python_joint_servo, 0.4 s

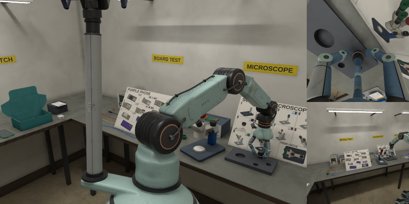R joints 35 59 60 5 54 52, 510 -381 48, -1 -1 -100, 0 -100 1, 43, tips 0 -29 147, 26 15 147, -25 15 147. Torso joints 270. Base. Camera -697 -218 686, 90 31 -31, 33 -95 -1
arm.servo_j([0.610, 1.036, 1.049, 0.087, 0.943, 0.914])
arm.gripper.move(0.043)
arm.move_thumb(0.000, -0.029, 0.147)
arm.move_index(0.026, 0.015, 0.147)
arm.move_middle(-0.025, 0.015, 0.147)
torso.move(0.270)
base.move(0.000, 0.000, 0.000)

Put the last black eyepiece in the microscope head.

arm.gripper.move(0.024)
arm.move_thumb(0.000, -0.019, 0.147)
arm.move_index(0.017, 0.010, 0.147)
arm.move_middle(-0.017, 0.010, 0.147)
